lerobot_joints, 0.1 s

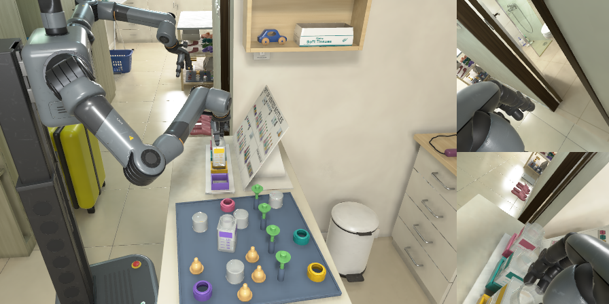R joints 26 40 -34 113 60 -70 -17, 525 -75 1002, 0 0 -100, 40 92 0, 31, tips 17 21 123, 25 69 125, 6 69 124, -14 43 57. L joints 57 102 -61 109 -116 71 -98, 518 424 1119, 0 0 -100, -64 -77 0, 96, tips 17 13 122, 29 -106 123, 6 -107 125, -18 -107 121. Torso joints 784. Camera 168 -1184 1627, 29 81 -51, 94 -34 0
{"right_j1.pos": 26.0, "right_j2.pos": 39.8, "right_j3.pos": -34.2, "right_j4.pos": 113.1, "right_j5.pos": 59.8, "right_j6.pos": -70.3, "right_j7.pos": -16.5, "right_grip.pos": 33, "right_thumb_x.pos": 17.0, "right_thumb_y.pos": 21.1, "right_thumb_z.pos": 123.4, "right_index_x.pos": 25.5, "right_index_y.pos": 68.6, "right_index_z.pos": 124.9, "right_middle_x.pos": 5.6, "right_middle_y.pos": 69.2, "right_middle_z.pos": 124.5, "right_ring_x.pos": -13.6, "right_ring_y.pos": 43.2, "right_ring_z.pos": 56.6, "left_j1.pos": 56.7, "left_j2.pos": 101.9, "left_j3.pos": -61.4, "left_j4.pos": 109.5, "left_j5.pos": -115.8, "left_j6.pos": 71.0, "left_j7.pos": -97.9, "left_grip.pos": 100, "left_thumb_x.pos": 16.9, "left_thumb_y.pos": 12.6, "left_thumb_z.pos": 122.0, "left_index_x.pos": 29.1, "left_index_y.pos": -106.0, "left_index_z.pos": 123.5, "left_middle_x.pos": 5.6, "left_middle_y.pos": -106.9, "left_middle_z.pos": 124.6, "left_ring_x.pos": -18.0, "left_ring_y.pos": -107.0, "left_ring_z.pos": 121.0, "t1.pos": 783.7}

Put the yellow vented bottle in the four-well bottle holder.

{"right_j1.pos": 25.7, "right_j2.pos": 39.8, "right_j3.pos": -33.9, "right_j4.pos": 112.7, "right_j5.pos": 60.4, "right_j6.pos": -70.0, "right_j7.pos": -17.1, "right_grip.pos": 17, "right_thumb_x.pos": 19.0, "right_thumb_y.pos": 45.1, "right_thumb_z.pos": 117.4, "right_index_x.pos": 24.5, "right_index_y.pos": 54.7, "right_index_z.pos": 120.9, "right_middle_x.pos": 5.6, "right_middle_y.pos": 58.4, "right_middle_z.pos": 120.6, "right_ring_x.pos": -13.5, "right_ring_y.pos": 43.2, "right_ring_z.pos": 56.6, "left_j1.pos": 56.7, "left_j2.pos": 101.9, "left_j3.pos": -61.4, "left_j4.pos": 109.5, "left_j5.pos": -115.8, "left_j6.pos": 71.0, "left_j7.pos": -97.9, "left_grip.pos": 100, "left_thumb_x.pos": 16.8, "left_thumb_y.pos": 12.6, "left_thumb_z.pos": 122.0, "left_index_x.pos": 29.1, "left_index_y.pos": -106.0, "left_index_z.pos": 123.5, "left_middle_x.pos": 5.6, "left_middle_y.pos": -106.9, "left_middle_z.pos": 124.6, "left_ring_x.pos": -18.0, "left_ring_y.pos": -107.0, "left_ring_z.pos": 121.0, "t1.pos": 783.7}
